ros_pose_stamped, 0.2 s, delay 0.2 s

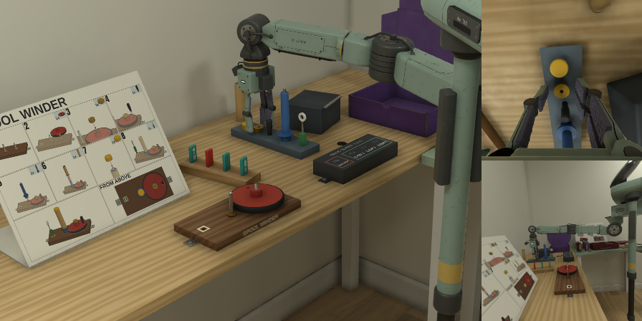R 808 379 47, 0 0 -100, 51 -86 0, 47. Base. Camera -1115 682 796, 91 -12 -40, -15 -99 -5
pose: {position: {x: 0.8078, y: 0.3787, z: 0.0467}, orientation: {x: -0.964, y: -0.266, z: -0.001, w: 0.001}}
gripper: {position: 0.0471}
base: {forward: 0.0000, left: 0.0000, turn_left: 0.000}

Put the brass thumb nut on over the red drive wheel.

pose: {position: {x: 0.8078, y: 0.3788, z: 0.0407}, orientation: {x: -0.964, y: -0.266, z: -0.001, w: 0.001}}
gripper: {position: 0.0194}
